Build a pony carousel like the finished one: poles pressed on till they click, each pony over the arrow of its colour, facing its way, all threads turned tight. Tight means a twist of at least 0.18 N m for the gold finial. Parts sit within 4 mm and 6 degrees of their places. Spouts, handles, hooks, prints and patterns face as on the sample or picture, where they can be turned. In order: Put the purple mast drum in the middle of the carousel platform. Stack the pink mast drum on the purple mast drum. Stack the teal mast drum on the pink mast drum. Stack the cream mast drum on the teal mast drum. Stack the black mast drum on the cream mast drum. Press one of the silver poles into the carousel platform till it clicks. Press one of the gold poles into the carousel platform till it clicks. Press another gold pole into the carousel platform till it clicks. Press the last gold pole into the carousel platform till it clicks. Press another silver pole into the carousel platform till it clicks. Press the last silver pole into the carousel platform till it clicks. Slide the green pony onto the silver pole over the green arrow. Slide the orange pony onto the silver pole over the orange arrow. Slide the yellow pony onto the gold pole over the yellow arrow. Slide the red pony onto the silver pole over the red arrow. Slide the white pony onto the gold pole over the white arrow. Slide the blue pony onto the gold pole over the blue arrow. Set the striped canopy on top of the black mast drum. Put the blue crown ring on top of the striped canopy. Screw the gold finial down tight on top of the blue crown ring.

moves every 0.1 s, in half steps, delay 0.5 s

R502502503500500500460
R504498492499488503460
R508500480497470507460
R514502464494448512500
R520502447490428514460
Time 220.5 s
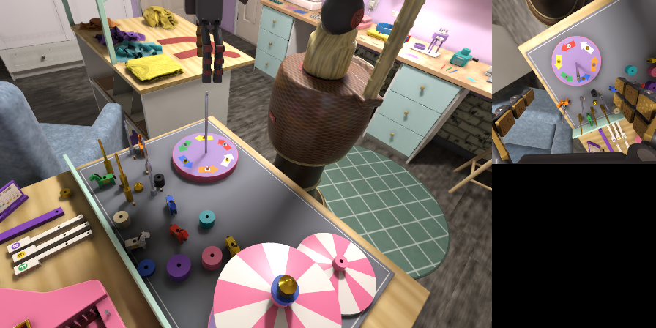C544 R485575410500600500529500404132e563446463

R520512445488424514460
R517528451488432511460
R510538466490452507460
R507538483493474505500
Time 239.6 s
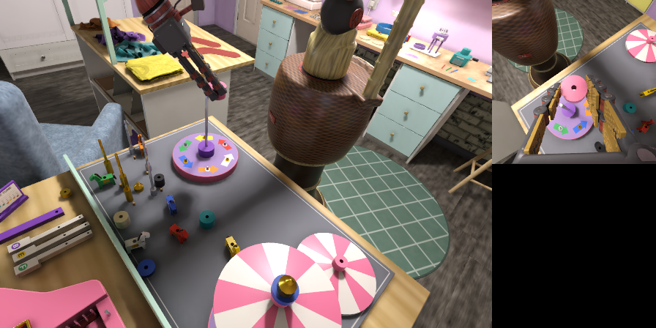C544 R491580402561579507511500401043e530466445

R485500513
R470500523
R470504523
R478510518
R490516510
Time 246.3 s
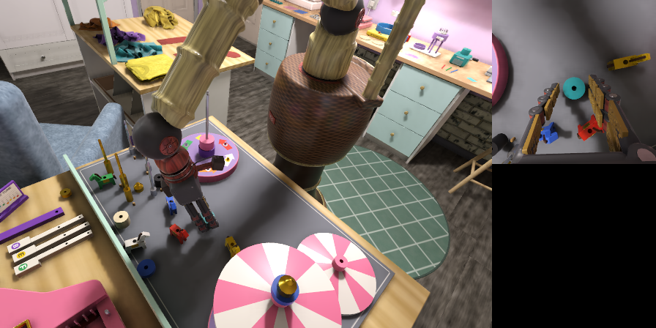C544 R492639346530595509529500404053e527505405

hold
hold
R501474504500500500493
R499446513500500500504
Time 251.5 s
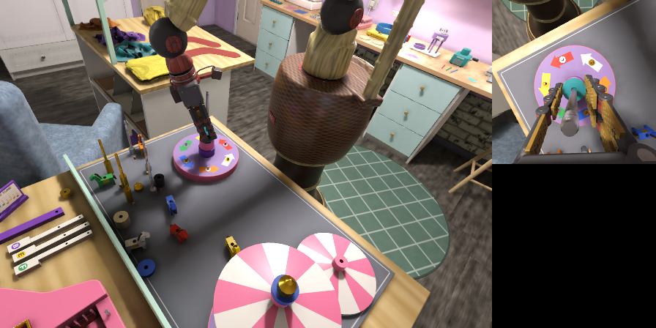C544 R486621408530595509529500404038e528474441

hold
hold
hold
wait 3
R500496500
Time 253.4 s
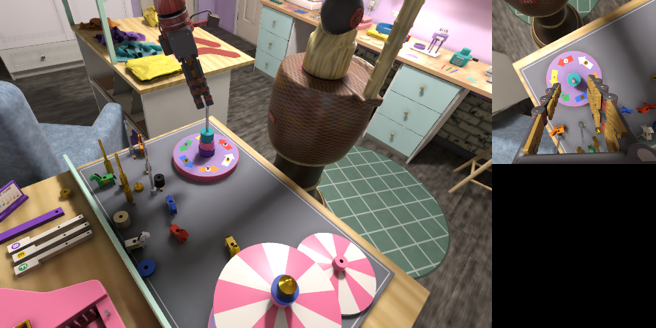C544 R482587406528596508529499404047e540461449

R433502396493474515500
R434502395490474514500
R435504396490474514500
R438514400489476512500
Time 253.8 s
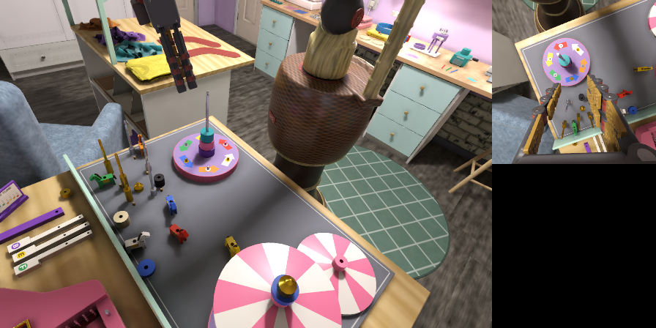C544 R473572393522597509540500408047e541459445

R442534409489478512500
R451554422491480511500
R464572442491486508500
R475586461492490506500
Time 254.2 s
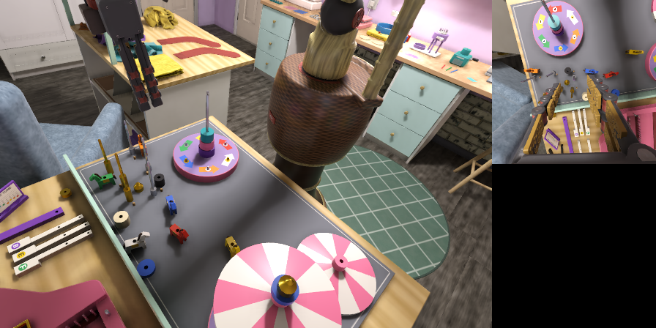C544 R456570366510599508558500419047e532469432

R488594479
R497596492498496504500
R502596499
R504594502
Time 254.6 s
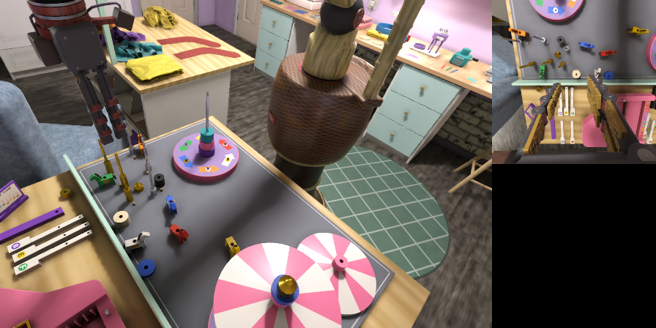C544 R444578347503600503570500429047e524484420

R502592503
R503592505
R502588503
R505580504
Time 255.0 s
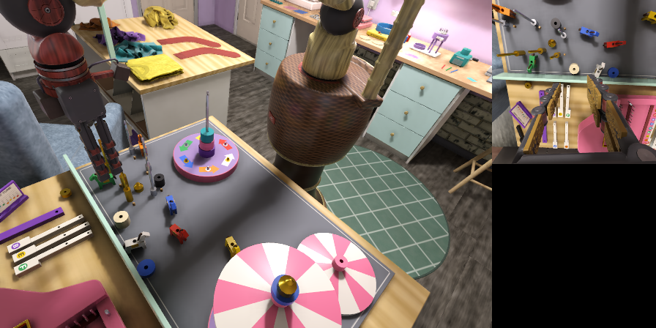C544 R441598343501600501573500432047e520495415

R505562504
R502542503
R502526503
R502516503
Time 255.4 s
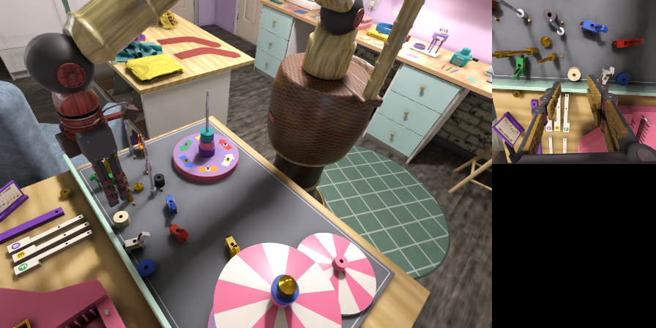C544 R441618342500600501573500432047e517504412

R501506502
hold
hold
hold
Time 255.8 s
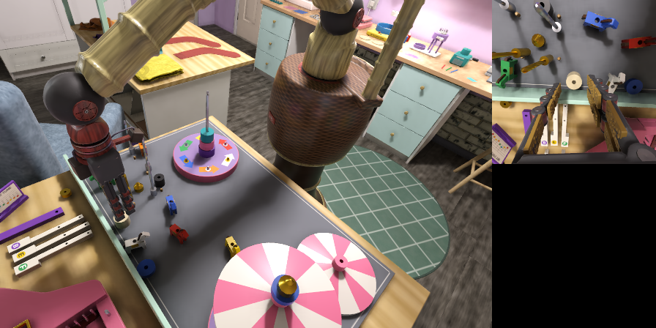C544 R441630343500600501573500432047e515512410

R504518502
R503538501
R503544501
R501532502498500501480
R502520503
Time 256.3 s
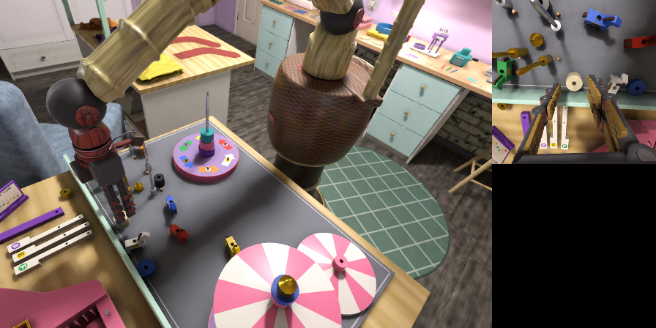C544 R441632342500600501573500432048e514513410

R502512503
hold
hold
hold
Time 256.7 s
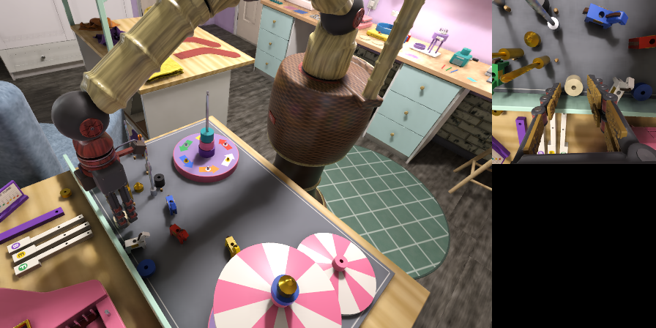C544 R441638342500600501573500432047e513518409

R502500503
hold
R502500503500500500494
hold
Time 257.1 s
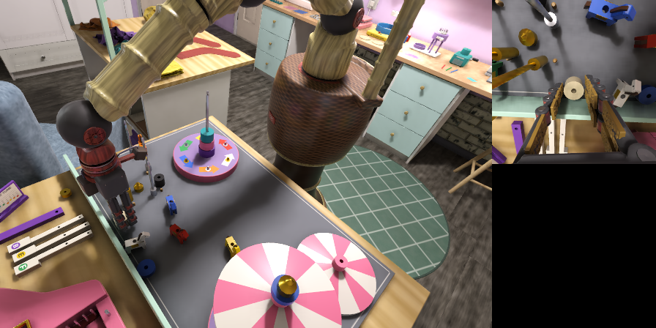C544 R441642342500600500573500432040e513520408

hold
R502476503
R503448505
R503412505
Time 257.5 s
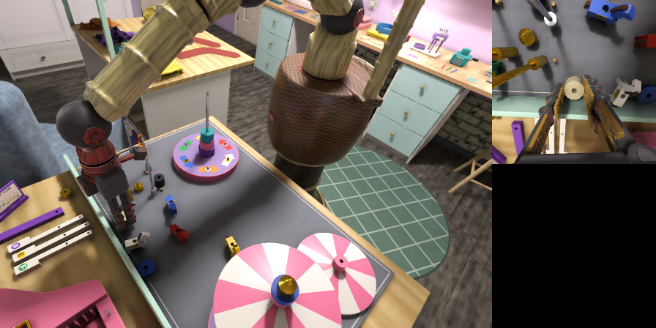C544 R440642342500600500573500432032e513520408

R511394512
R518386522
R528390537
R538400554
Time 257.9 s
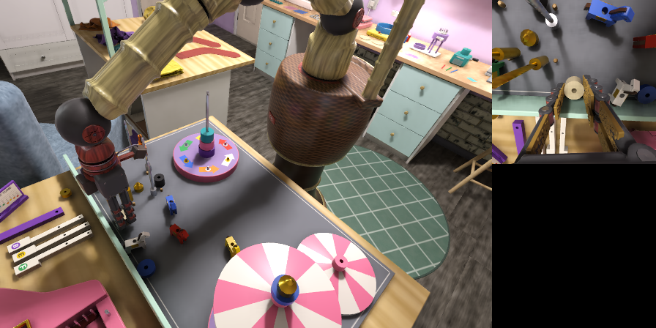C544 R440639342500600500573500432032e513519409

R547412567
R555430579
R561440584
R564448589
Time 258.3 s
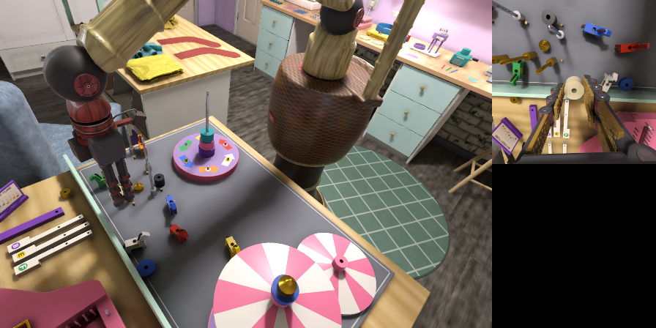C544 R442620345499600500573500432032e517503413

R566450591
R566452591
R566452591
R564454589
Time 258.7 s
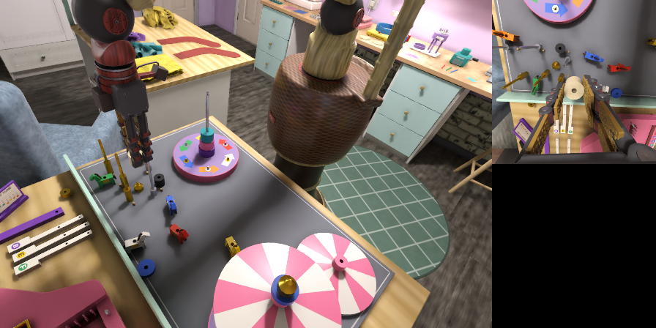C544 R454601361499600499573500432032e527482424

R561456584
R553462573
R542468561
R530478543
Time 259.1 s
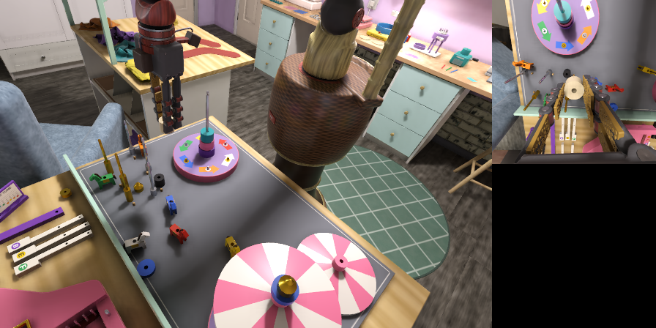C544 R467590380499600499573500432032e540465439

R521486530
R515490519
R512492514
hold
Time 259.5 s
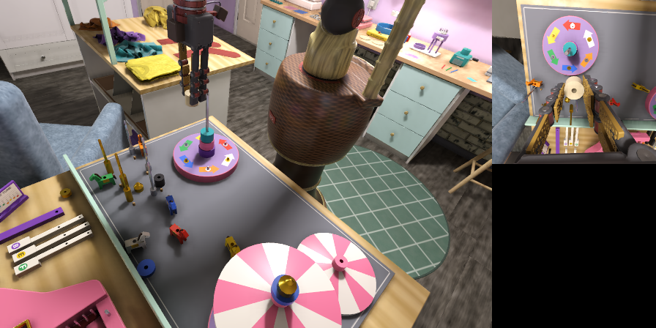C544 R478583395499600499573500432032e553454452

R503498505
hold
hold
R510500515
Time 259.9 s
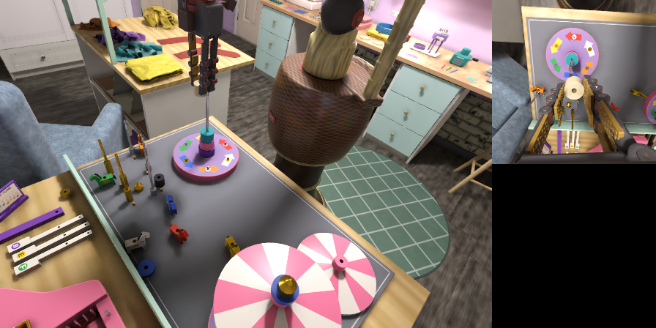C544 R483579402500600500573500432032e558451457

R517500527
R518502529
R515506521
R508516511
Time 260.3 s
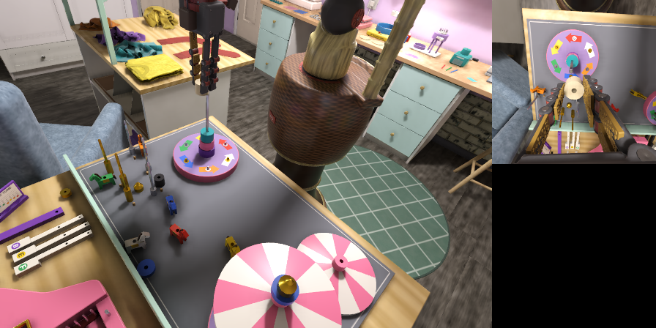C544 R483579403500600500573500432032e559451458

R503522505
R502516503
hold
R504498502498500501500
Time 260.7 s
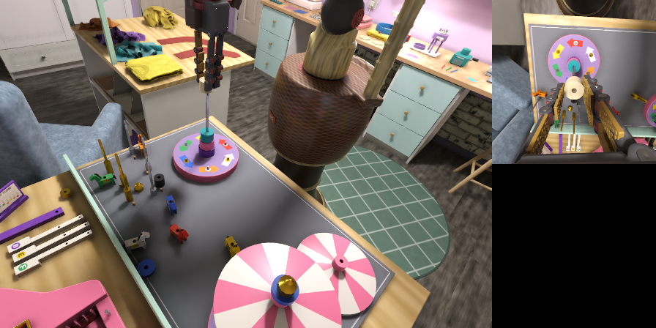C544 R486579407500600500573500432032e562450461

hold
R501504502
R501526502
R501552502
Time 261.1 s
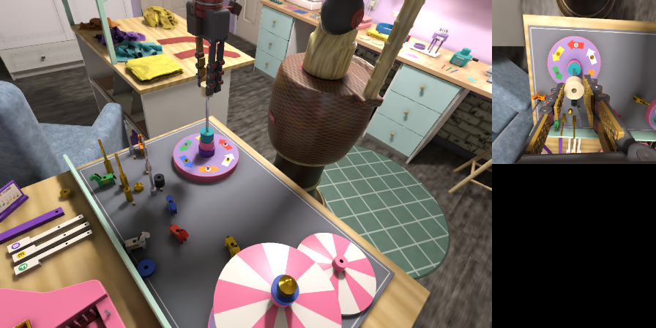C544 R486583408500600501573500432032e560450460

R503578501e416542446
R503588501
R501588502
R502582503
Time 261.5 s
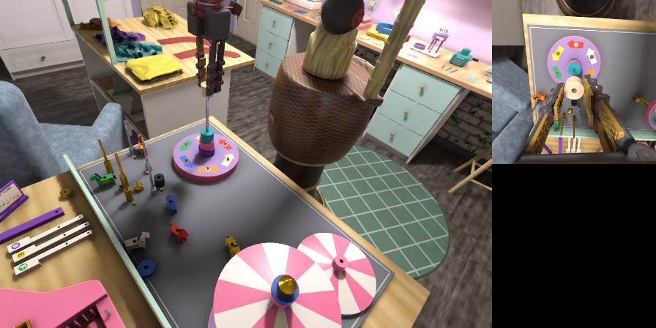C544 R486583408500600500573500432032e561450460

R504562502
R505544504
R505528504
R504520502
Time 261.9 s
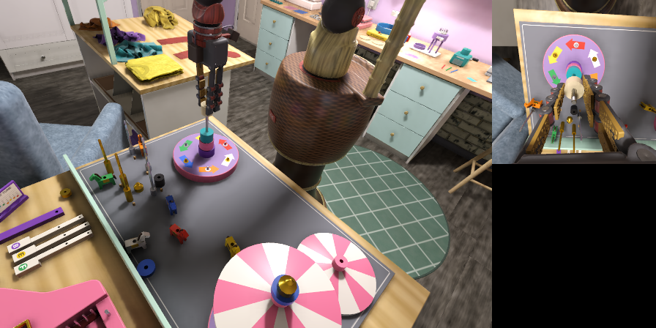C544 R486600408500600500573500432032e553455454

hold
R502502503
hold
hold
